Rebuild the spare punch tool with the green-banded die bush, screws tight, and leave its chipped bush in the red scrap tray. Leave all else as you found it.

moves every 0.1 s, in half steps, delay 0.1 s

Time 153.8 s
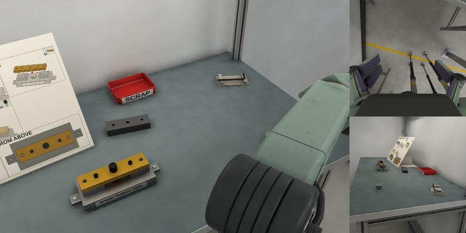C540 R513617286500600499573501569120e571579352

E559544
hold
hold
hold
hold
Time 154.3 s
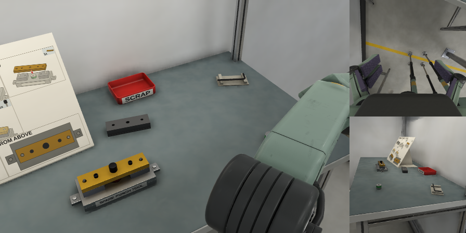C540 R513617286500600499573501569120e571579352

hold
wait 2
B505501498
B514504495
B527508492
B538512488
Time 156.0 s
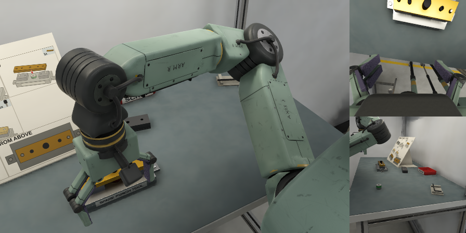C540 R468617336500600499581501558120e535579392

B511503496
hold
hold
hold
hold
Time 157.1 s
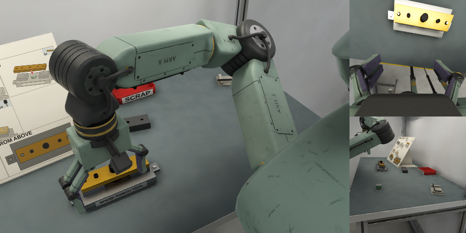C540 R466617341500600499582501557113e532579397

R496498521500500500460
R495498526500500500460
R495498526500500500460
R495498526501500499460
R495498526501500499460
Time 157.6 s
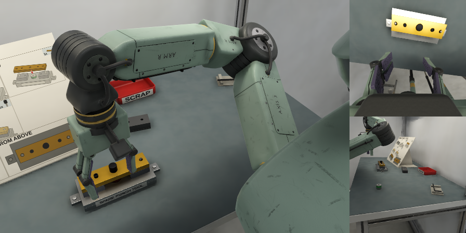C540 R464616347500600499582501557069e534581398

R495498528501500501467
R492496540501500501500
R488494550
R486494560
R486494565
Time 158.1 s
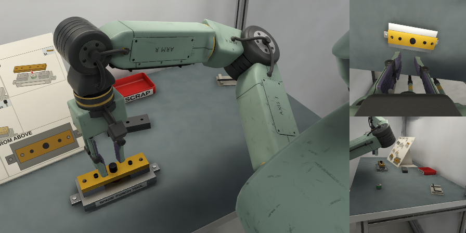C540 R462615358500600500582500557032e536583399

R489496551
R493498530
R497498511
hold
R500500500
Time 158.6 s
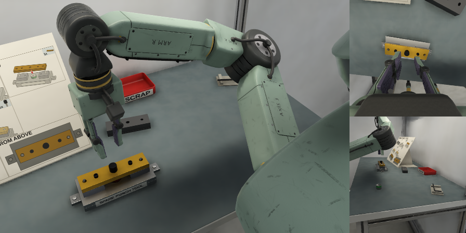C540 R460614367500600500582500557032e537586400

hold
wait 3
R500506500
R500518497
R500536494
R500550494
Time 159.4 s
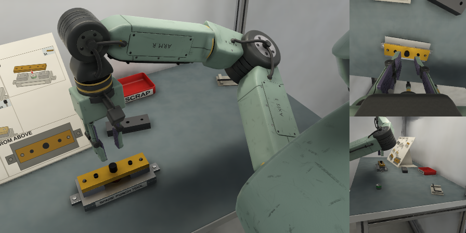C540 R460618366500600500582500557032e538588401

R499550496
R500542497e506514506
R501532499
R500524500
R500516500
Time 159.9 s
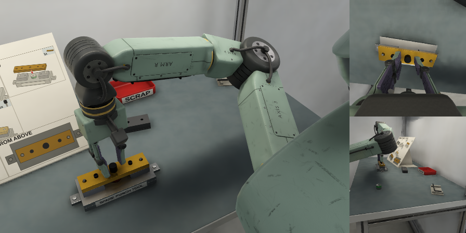C540 R460629366500600500582500557032e539592403

R500508500
R500502500
hold
R500500500500500500468
hold
hold
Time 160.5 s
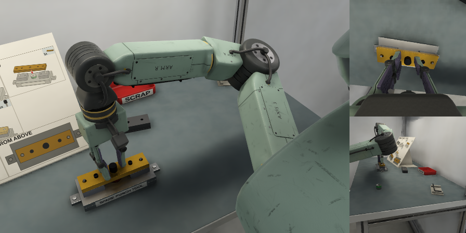C540 R460630366500600500582500557031e539593403

hold
hold
hold
hold
hold
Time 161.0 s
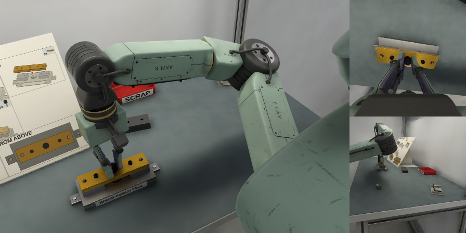C540 R460630366500600500582500557016e539593403

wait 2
R500498500
R500494500
R499484499
R499474499
R500470500
R501468501
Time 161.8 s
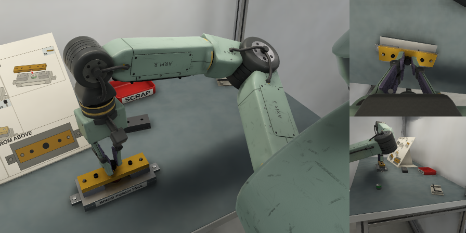C540 R460627366500600500582500557016e538591402

R500470508500504500500
R500476523500510500500
R502486549500520500500
R502492578500532500500
R505496600500542500500
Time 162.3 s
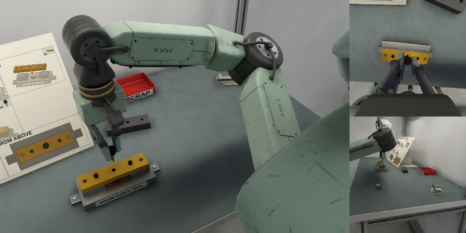C540 R460620371500600500586500550016e540588401

R505500615500546500500
R505502620503548500500
R507504619503548500500
R505506603503542500500
R504506582501534501500
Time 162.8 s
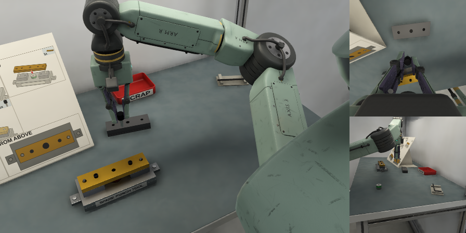C540 R462620401500600499599500510016e547589401

R502504552501522501500
R502502527503510500500
R500500511503504500500
hold
hold
